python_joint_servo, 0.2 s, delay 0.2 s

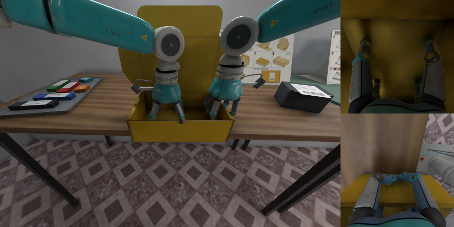R joints 85 38 -95 89 -91 69 110, 474 -143 807, 0 -4 -100, -74 67 -3, 15, tips 0 -6 117, 6 0 119, 0 23 120, -23 0 120. L joints 81 19 -85 72 -96 75 116, 478 23 793, 0 0 -100, 68 73 0, 126, tips 0 73 123, 73 0 124, 0 -72 124, -73 0 123. Torso joints 415. Base. Head 2 34. Camera 164 2 1026, 83 3 -56, 3 -100 0
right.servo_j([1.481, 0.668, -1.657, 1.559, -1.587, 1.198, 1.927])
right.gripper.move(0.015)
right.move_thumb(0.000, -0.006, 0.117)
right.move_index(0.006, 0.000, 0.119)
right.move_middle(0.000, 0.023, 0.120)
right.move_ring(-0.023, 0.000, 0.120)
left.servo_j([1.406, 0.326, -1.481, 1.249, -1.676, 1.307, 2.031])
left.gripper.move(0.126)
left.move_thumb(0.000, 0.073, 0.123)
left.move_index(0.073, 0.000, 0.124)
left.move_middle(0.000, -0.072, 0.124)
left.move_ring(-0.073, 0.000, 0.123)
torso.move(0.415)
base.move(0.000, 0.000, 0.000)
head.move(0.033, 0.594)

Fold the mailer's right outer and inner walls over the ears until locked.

right.servo_j([1.497, 0.582, -1.698, 1.499, -1.616, 1.252, 1.963])
right.gripper.move(0.021)
right.move_thumb(0.000, -0.007, 0.120)
right.move_index(0.003, 0.000, 0.119)
right.move_middle(0.000, 0.027, 0.121)
right.move_ring(-0.026, 0.000, 0.121)
left.servo_j([1.393, 0.317, -1.492, 1.236, -1.683, 1.297, 2.026])
left.gripper.move(0.117)
left.move_thumb(0.000, 0.070, 0.124)
left.move_index(0.067, 0.000, 0.125)
left.move_middle(0.000, -0.068, 0.125)
left.move_ring(-0.069, 0.000, 0.124)
